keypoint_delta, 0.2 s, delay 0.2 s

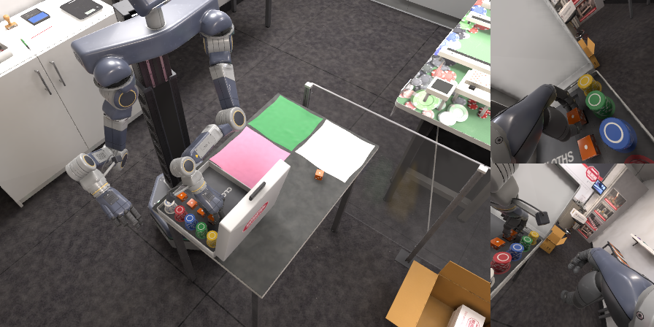R -394 1103 600, 20 97 -16, 73 -26 -63, 45, tips 15 16 125, 24 77 126, 7 77 126, -10 40 66, -21 39 59. L -143 1223 675, 3 100 1, -80 2 60, 25, tips 15 -26 124, 24 -66 126, 6 -67 125, -10 -42 56, -22 -41 52. Base. Camera 1284, -2 80 60, 100 2 0

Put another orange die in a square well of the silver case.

R500500500497501503504499497t500500500i500500500m500500500r500500500l500500500 L500507500512500490488500508t503485496i498509497m500507498r500500500l500500499 B500500500
